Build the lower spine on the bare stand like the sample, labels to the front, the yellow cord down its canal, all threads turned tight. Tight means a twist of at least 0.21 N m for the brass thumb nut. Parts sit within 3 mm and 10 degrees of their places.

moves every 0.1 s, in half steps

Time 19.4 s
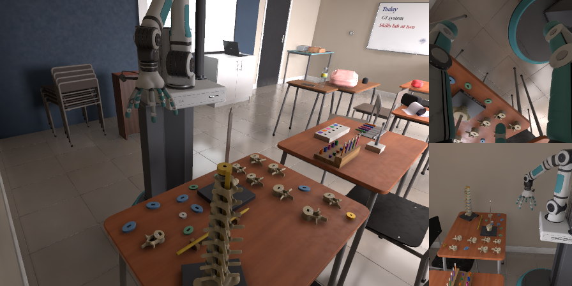C526 R445582478500600500582500558158t500410647i585472647m553573647r447573647l415472647e463462561

hold
R499504498500512500500t500504500i496501500m498497500r502497500l504501500
R498512494500530500500t500507500i493502500m496494500r504494500l507502500
R498524488500552500500t500510500i491503500m494492500r506492500l509503500
R496532482500574500500t500510500i491503500m494492500r506492500l509503500
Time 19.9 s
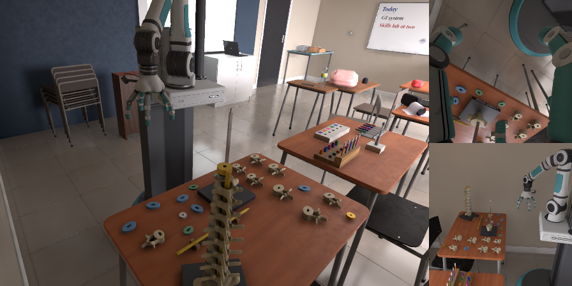C526 R445585477500600500595500532146t500419647i577475647m548565647r452565647l423475647e462462557

R495538480500586500500t500509500i490503500m494492500r506492500l510503500
R495538480500590500500t500506500i490504500m494491500r506491500l510504500
R495538480500590500500t500505500i490504500m494491500r506491500l510504500
R495538480500590500500t500505500i490504500m494491500r506491500l510504500
R495540480498592501500t500506500i490503500m493491500r507491500l510503500
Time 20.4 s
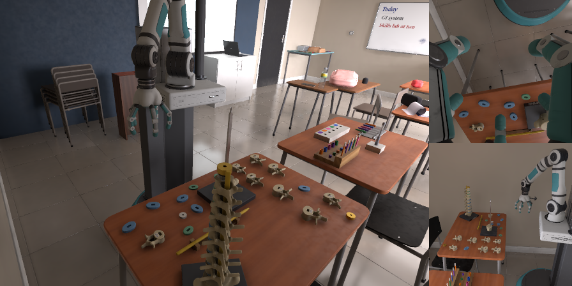C526 R444596471500600501587500451118t500430647i562480647m539553647r461553647l438480647e459463544

R496538482498592501500t500507500i489503500m493491500r507491500l511503500
R496538482500590500500t500508500i489503500m493491500r507491500l511503500
R495538480500590500500t500509500i489503500m493491500r507491500l511503500
R495538480500592500500t500509500i489504500m493491500r507491500l511504500
R496538482500592500500t500509500i489504500m493491500r507491500l511504500
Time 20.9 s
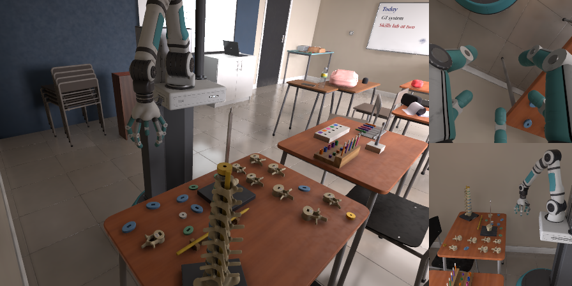C526 R443607466500600501520501402087t500442647i546485647m528539647r472539647l454485647e457466532

R496538482498592501500t500509500i489504500m493490500r507490500l511504500
R496538482498590501500t500509500i494502500m497495500r503495500l506502500
R495538480500590500500t500510500i494502500m497495500r503495500l506502500
R495538480500590500500t500511500r502497500
R497532486500576500500t500505499i498500499m499499499r501499499l502500499
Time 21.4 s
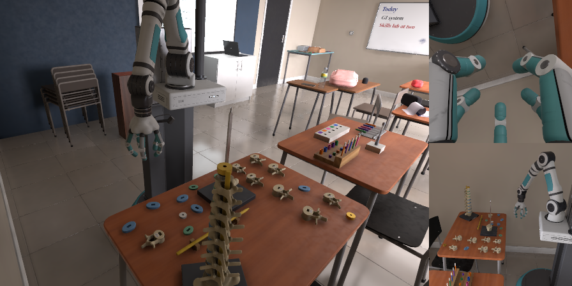C526 R442618460500600501441501420063t500458647i536488647m523531647r477531647l464488647e454472519

R499522490498556501500t500508498i488504496m492490496r508490496l512504496
R498512494498534501500t500502500i499500500m499499500r501499500l501500500
Rt500502500i498501500m499498500r501499500l502501500
Rt500509498i491503497m495492497r505492497l509503497
R501498502500500500500t500502501i503499501m502502501r498502501l497499501
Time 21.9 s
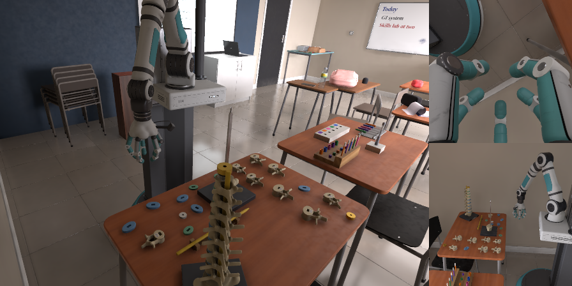C526 R442620459500600500425500434047t500465645i528491645m518524645r482524645l472491645e453474516

Rt500500501
hold
R498494501
R498482501e500484500
R501466502e500466500
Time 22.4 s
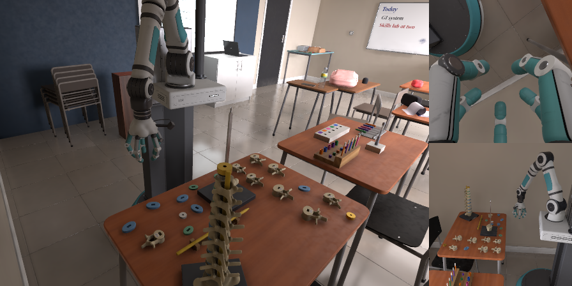C526 R442617459500600500425500434057t500463647i535489647m522529647r478529647l465489647e453472516

R501454502e501456502
R501448502e500454506
R499450503e500454506
R499454503e501458502
R501460502e499460498
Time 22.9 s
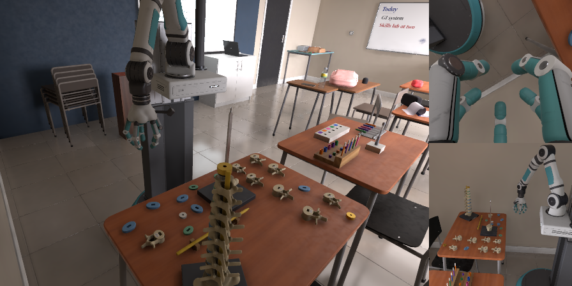C526 R442604459500600500425500434057t500463647i535489647m522529647r478529647l465489647e454460517

R500458500e499460498
R500460500e499460498
R499462503e499460498
R499470503e497464492
R501484502e497478491
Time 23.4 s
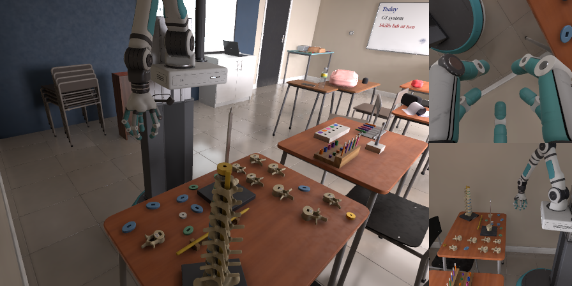C526 R442595459500600500425500434057t500463647i535489647m522529647r478529647l465489647e454450516

hold
R500498500
hold
hold
hold
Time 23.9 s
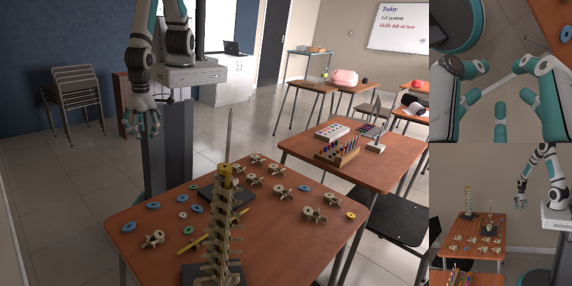C526 R442595459500600500425500434057t500463647i535489647m522529647r478529647l465489647e453449516

B504498500
B513493500
B525487500
B535481500
B542477500
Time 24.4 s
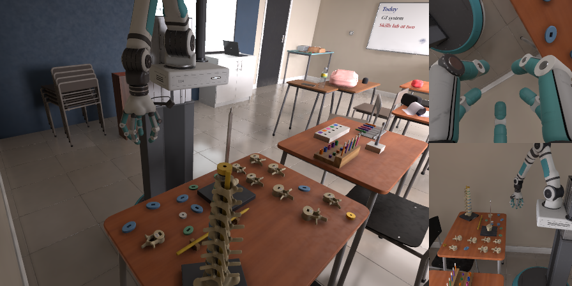C526 R443595446500600500425500434057t500463647i535489647m522529647r478529647l465489647e455449505

B547475500
B549475500
B548475500
B545476500
B539479500
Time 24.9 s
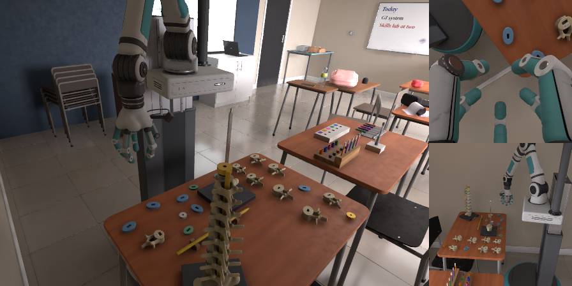C526 R447595417500600501425500434057t500463647i535489647m522529647r478529647l465489647e458449477

B531484500
B520490500
B509495500
hold
hold
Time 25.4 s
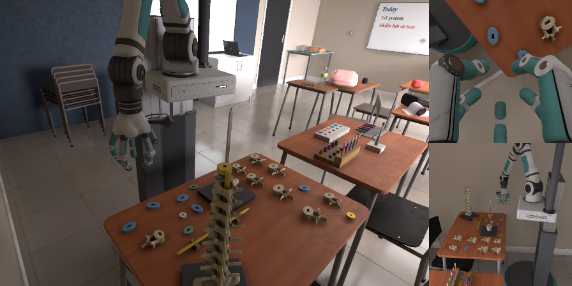C526 R448595410500600500425500434057t500463647i535489647m522529647r478529647l465489647e460449466

hold
hold
hold
hold
hold
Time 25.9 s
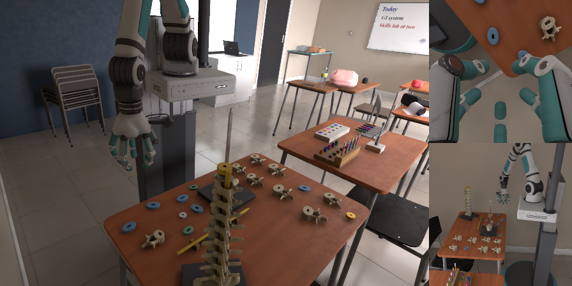C526 R448595409500600500425500434057t500463647i535489647m522529647r478529647l465489647e460449466

R497512492
R495530480
R492554465
R490570453
R489582444
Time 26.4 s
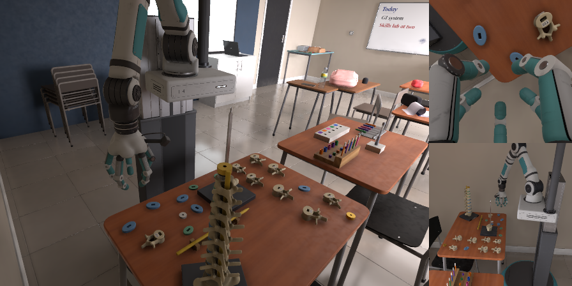C526 R446608400500600501425500434057t500463647i535489647m522529647r478529647l465489647e457457454

R489586443
R490584453
R493576467
R497560484
R499540496
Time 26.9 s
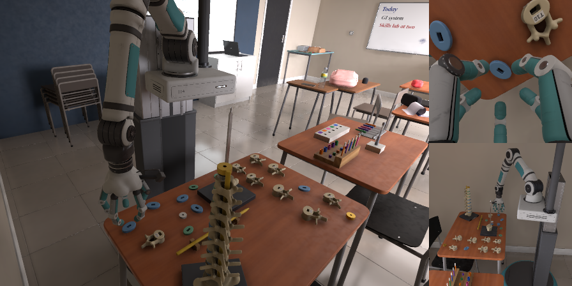C526 R444628391500600501425501434057t500463647i535489647m522529647r478529647l465489647e454475438

R500518500
R499504503
hold
R501498502
hold
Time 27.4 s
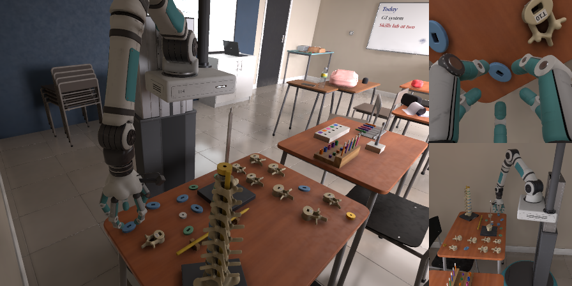C526 R444630391500600500425500434057t500463647i535489647m522529647r478529647l465489647e454477437

hold
R499496504
hold
hold
hold
R501510502
